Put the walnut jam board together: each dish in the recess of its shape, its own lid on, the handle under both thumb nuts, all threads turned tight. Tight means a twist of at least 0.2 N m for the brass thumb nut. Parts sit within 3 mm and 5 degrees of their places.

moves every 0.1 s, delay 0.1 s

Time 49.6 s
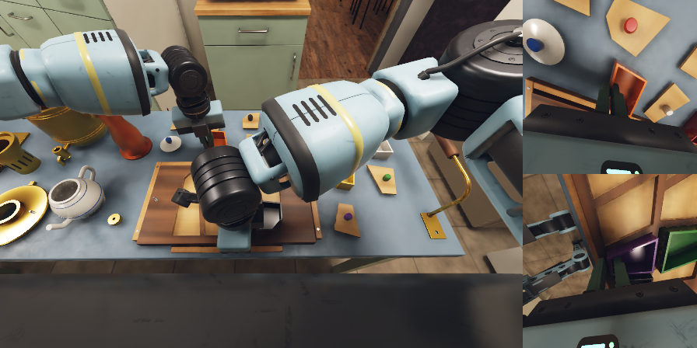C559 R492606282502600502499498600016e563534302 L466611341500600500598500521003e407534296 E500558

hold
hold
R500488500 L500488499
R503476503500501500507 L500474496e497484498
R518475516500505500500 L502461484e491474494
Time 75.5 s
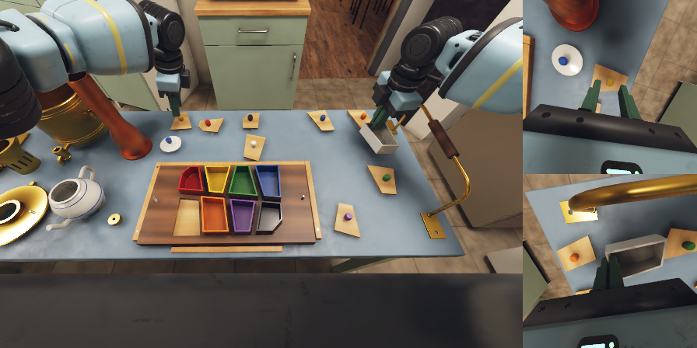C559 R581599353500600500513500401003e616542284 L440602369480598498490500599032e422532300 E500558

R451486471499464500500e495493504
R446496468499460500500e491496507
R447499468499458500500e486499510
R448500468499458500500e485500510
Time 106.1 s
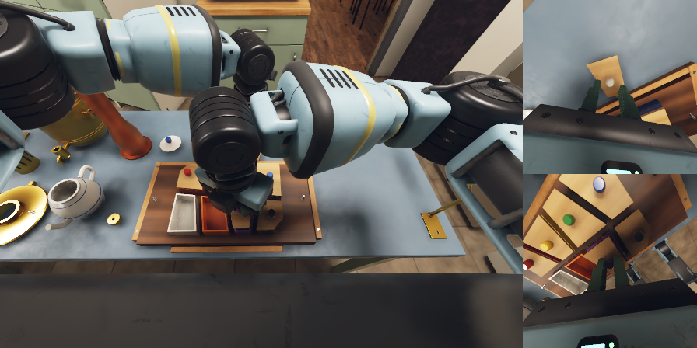C559 R492595290500600500587499451014e568546301 L496605343500600500571500430032e435529301 E500558

R501508501 L500512500
R501506501 L500511500
R501504501 L500508500
R500504500 L500505500
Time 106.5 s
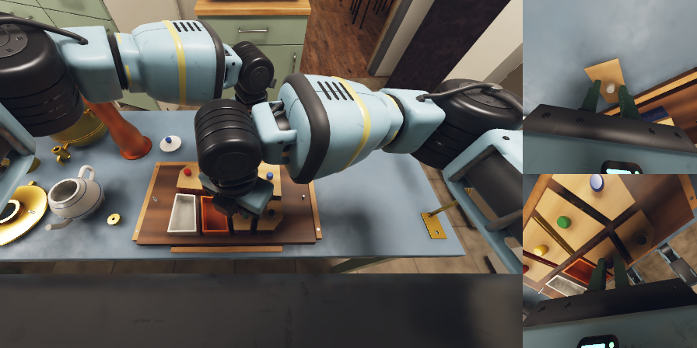C559 R492598290500600500587500450014e568549301 L496610343500600500571500429032e435532302 E500558

hold
R499501500 L500501500
R500501500
R500501500500500500512 L500501500500500500468
hold
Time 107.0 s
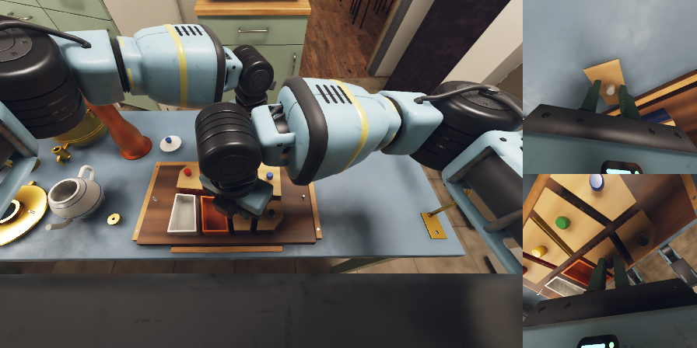C559 R492599290500600500587500450014e568549301 L496611343500600500571500429032e435533302 E500558

hold
hold
hold
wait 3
R501488500e501490501
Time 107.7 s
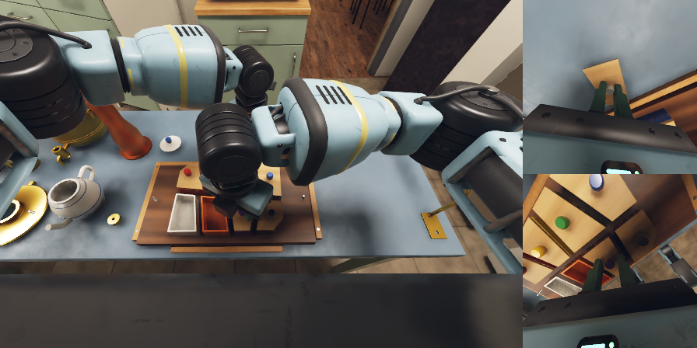C559 R492599290500600500587500450026e568549301 L496611343500600500571500429014e435533302 E500558

R504477504500500500506
R518478518
R535486532
R544493541499499500500
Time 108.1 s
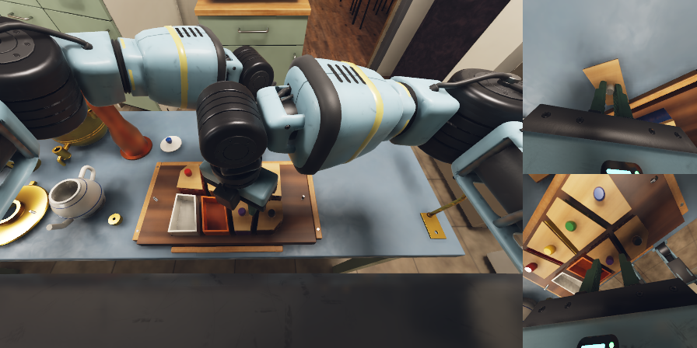C559 R495592294500600500587500450032e572545301 L496611343500600500571500429014e436533302 E500558

R546498543500498500500
R547500543
R547501543500498500500e538495488 L500497500
R546501544500498500500 L500487500
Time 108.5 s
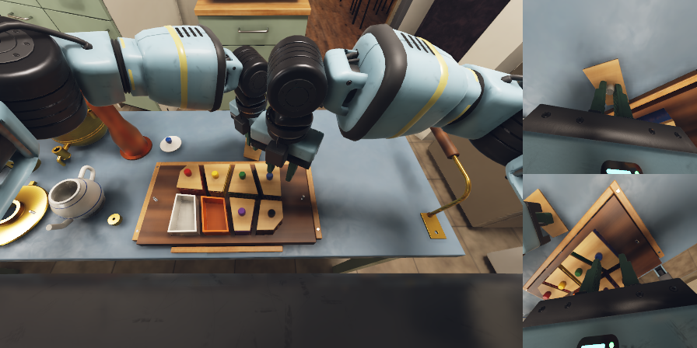C559 R513590309500600500588500452032e590544297 L496611343500600500571500429014e435533302 E500558

R546500544501498500500 L500474499500503500500e496483498
R546500543 L497463495500514500500e493477498
R547500543501499500500 L494459492499527500500e486478496
R547500543501498500500 L491466488499537500500e483483496
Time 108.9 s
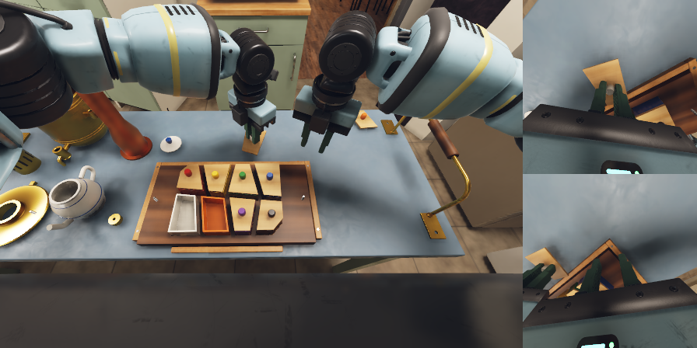C559 R535591330500600499589500454032e602543293 L496602342500600501564501423014e433527301 E500558

R546500544 L490476486500542500500e481489496
R546500544501498499500 L488485483500544500500e481491496
R547500544500498499500 L486491480499544501500e479494495
R547500544501498500500 L484495477500544501500e475497494
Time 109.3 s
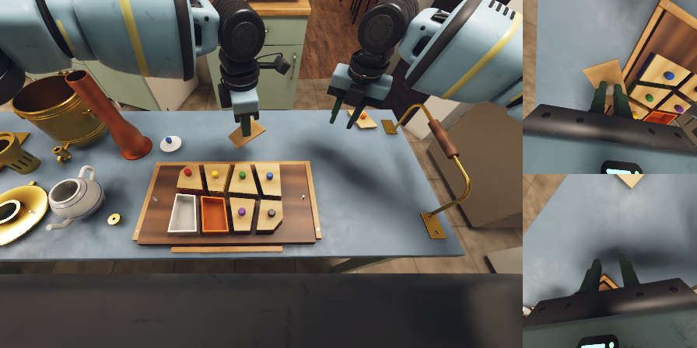C559 R556591348500600500590500457032e606541291 L492590336500600500510500401014e425521299 E500558

R545502542501498500500 L482498475500544500500e473498493
R540508538 L482499474499542500500
R534515534 L482500474499539500500
R524520524 L482500473499540500500
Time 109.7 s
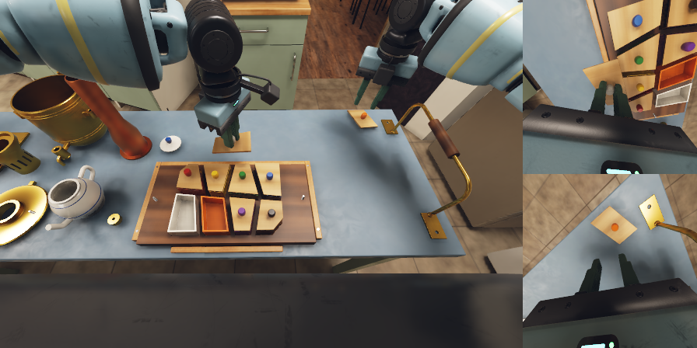C559 R574591364499600499591501459032e601540293 L485588327500600501454501411014e414520296 E500558

R512522513501499499500 L480500472500542501500e475500490
R503517505 L480500471500544501500e476498489
R500508501501500499500 L480500471500544500500e476501488
L479501470499543500500e476502487
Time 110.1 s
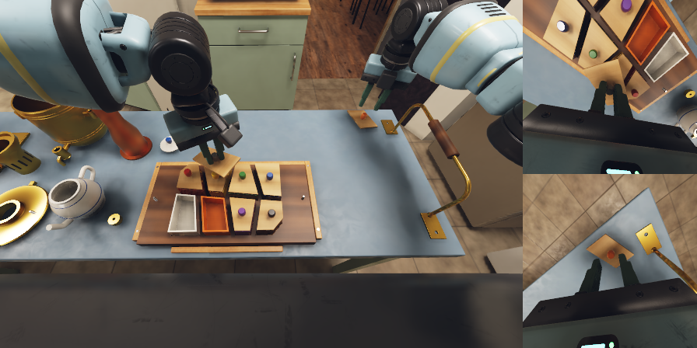C559 R583600372499600499592500460032e594544296 L476589313500600501408500462014e403520292 E500558

L479501470499543501500e475501486
L477501467499541501500
L475504464499536501500
L479508470500526500500
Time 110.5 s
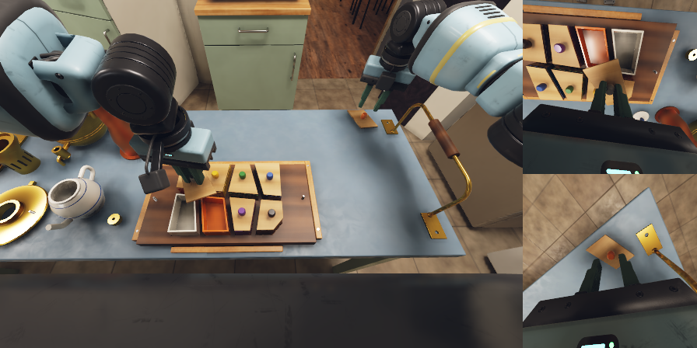C559 R582600372500600500591500460032e595544296 L467589300500600500403500524014e392521286 E500558

L487511481500514500500
L494510490499506500500
L497506496499503500500
L499502499500501500500
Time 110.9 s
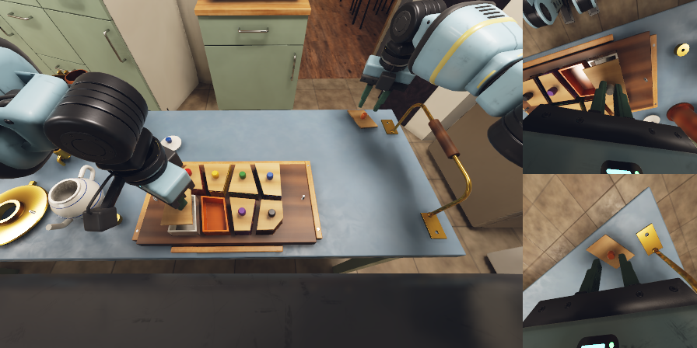C559 R582600372500600500591500460032e595544296 L461592290500600500413500548014e385524281 E500558

hold
hold
hold
hold
R500504499 L501506501
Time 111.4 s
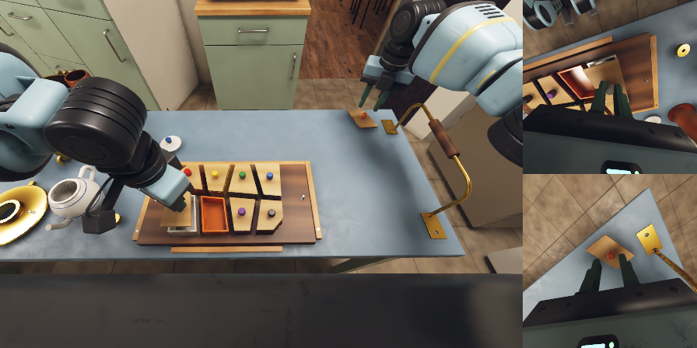C559 R582600372500600500591500460032e595544296 L460593290500600500413500549014e385525281 E500558

R500509498 L501512501500501500500
R500513498 L500513501
R500513499 L500510500e501502501
R500512499 L500508499
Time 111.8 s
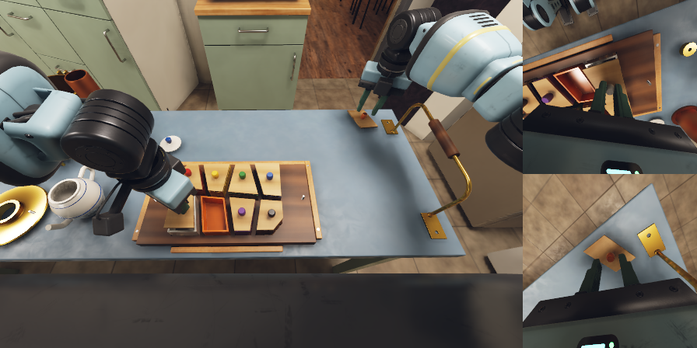C559 R582604371500600500591500460032e595546296 L460597290500600500413500550014e385527282 E500558

R500511499 L500505499
R500509500 L500505499
R500505501 L500504500
R500502500
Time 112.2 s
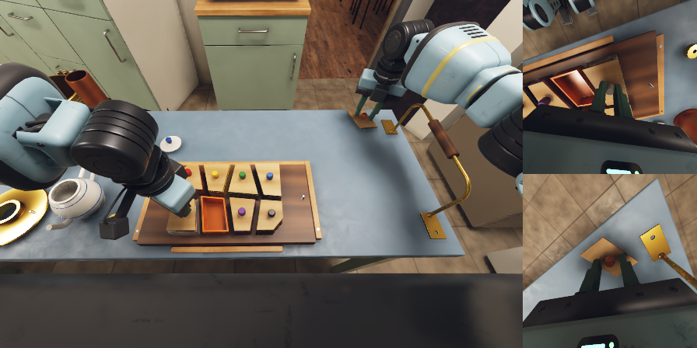C559 R582609371500600500591500460032e595548295 L461600290500600500413500550014e385528282 E500558

L500501501
hold
hold
R500500500500500500468 L500500500500500500512
hold
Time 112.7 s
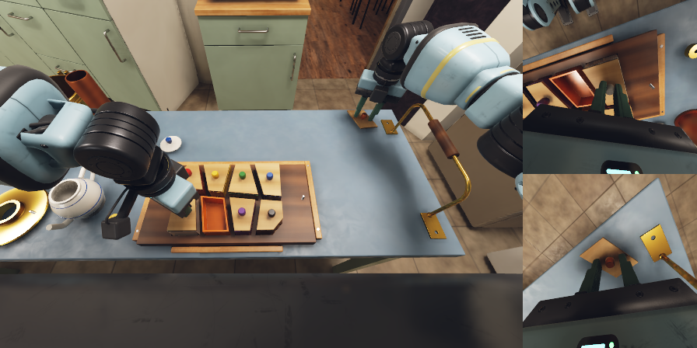C559 R583609371500600500591500460032e595548296 L461601290500600500413500550014e386528282 E500558

hold
hold
hold
hold
R499488500 L500488500
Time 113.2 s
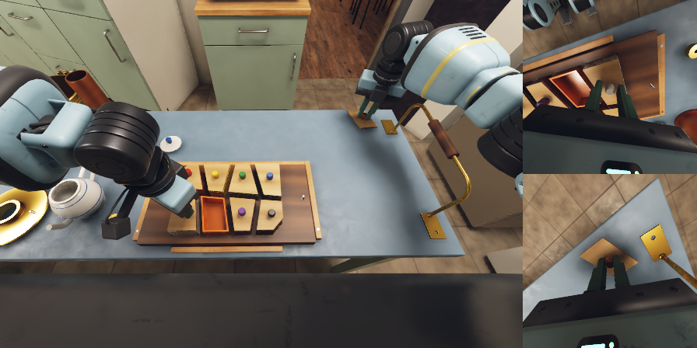C559 R583609371500600500591500460014e595548295 L461601290500600500413500550026e386529282 E500558

R498473499 L499475500
R492457494e511478498 L498459499
R483451487e515476495 L497448498
R471461477499501500500e516484493 L495444497
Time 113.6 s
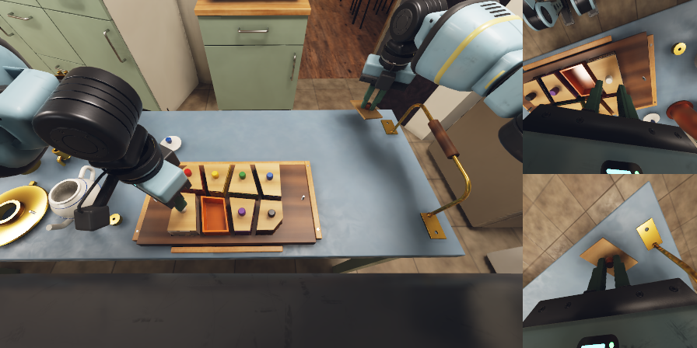C559 R581599370500600500591500460014e597543295 L460590290500600500413500550026e384523280 E500558

R460477468e515494493 L490444497
R452489462499501500500e511499495 L480447496
R449497460499502501500e506502497 L468454493
R448500460e500503500 L455470490
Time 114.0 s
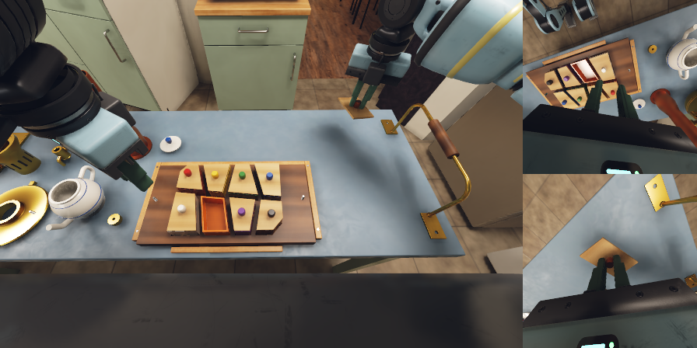C559 R562586356501600500591500458014e604539292 L453564289500600500413500550026e379513273 E500558

R447501459499501501500e494504503 L445487489
R447501459499502500500e488503506 L442499488
R448500460e484501508 L446503489
R448500460499501501500 L458507491
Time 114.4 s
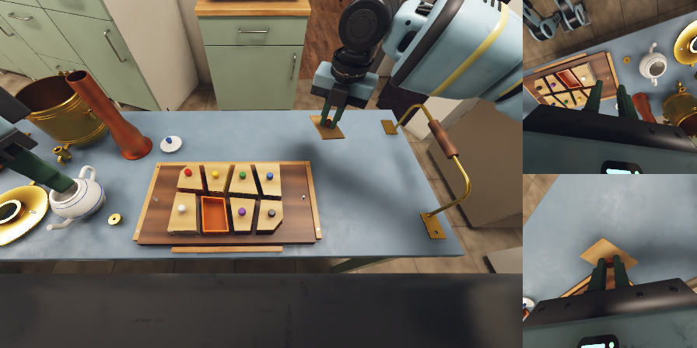C559 R540587339501600500590500456014e602540293 L431559284501600500413500550026e365518253 E500558

R449500461499501501500 L473509495
R448501460499502501500 L487507498
R448500461
R449500460500501500500e463500510
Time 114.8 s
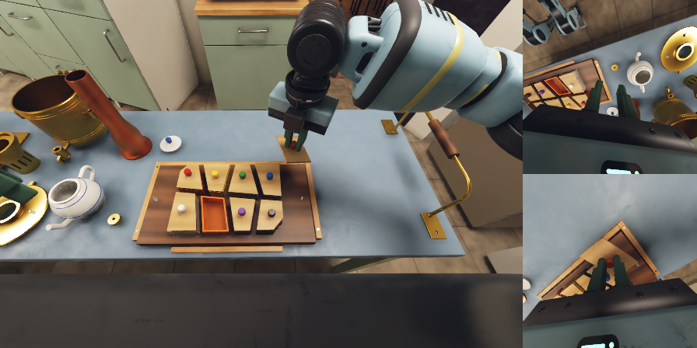C559 R518587322500600500589500454014e592541297 L421561282500600500413500550026e359525241 E500558

R449500460500501500500e459498509
R448500460500501500500e454498508
R449500461499501500500e452500505
R451501462e452500502
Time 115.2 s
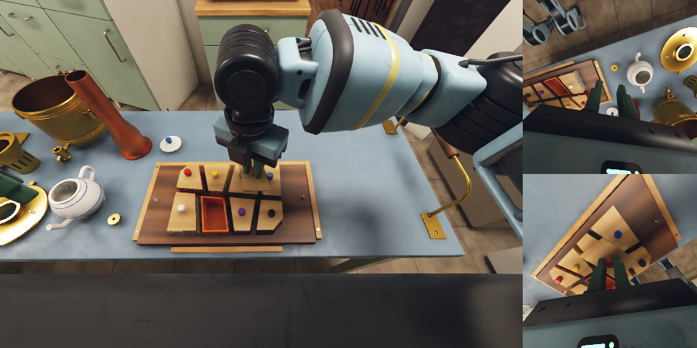C559 R495587305500600500588500452014e574541301 L421561282500600500413500550026e359525241 E500558

R454503464500501501500
R466509473
R480511485
R491509494 L500500500
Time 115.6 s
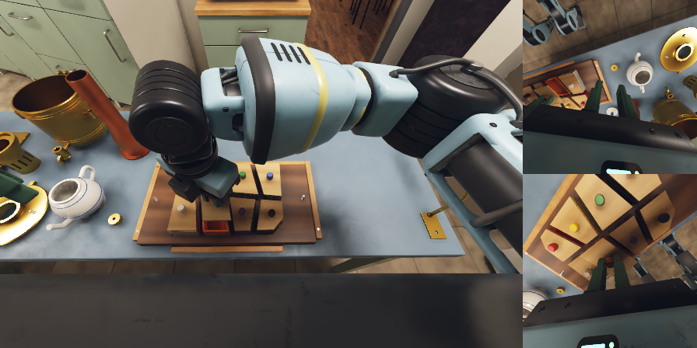C559 R479588293500600500587500451014e555542301 L421561282500600500413500550026e359525241 E500558

R497505498
R499502499
hold
hold
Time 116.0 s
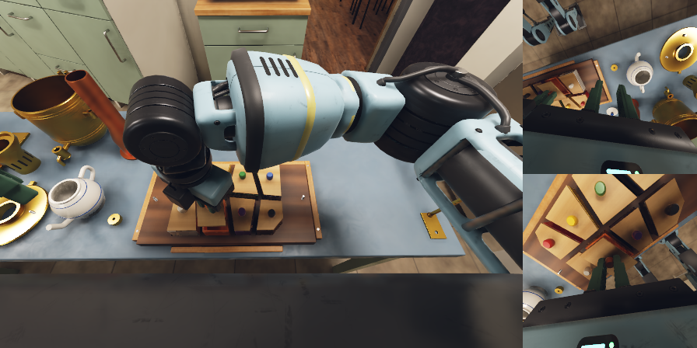C559 R476591291500600500587500451014e553543301 L421561282500600500413500550026e359525241 E500558

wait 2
R501506500500501500500
R501512500
R500514499500501500500
R500512500
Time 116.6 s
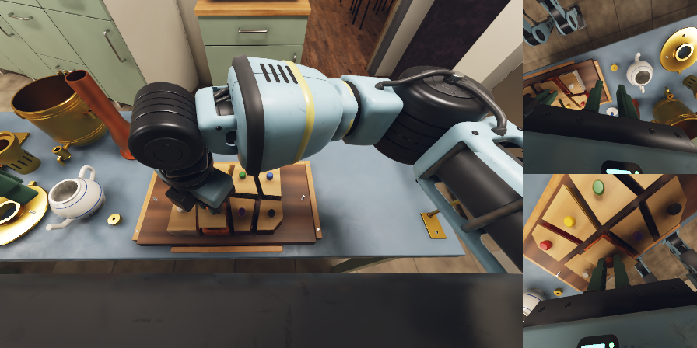C559 R477594291500600500587500451014e553545301 L421561282500600500413500550026e359525241 E500558

R501509500
R502505501
R501504501
R500504500
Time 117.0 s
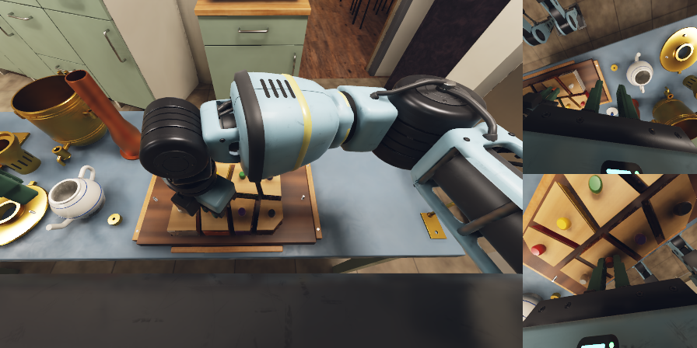C559 R477598291500600500587500450014e554547300 L421561282500600500413500550026e359525241 E500558

R500503500
R500502500500500500512
hold
hold
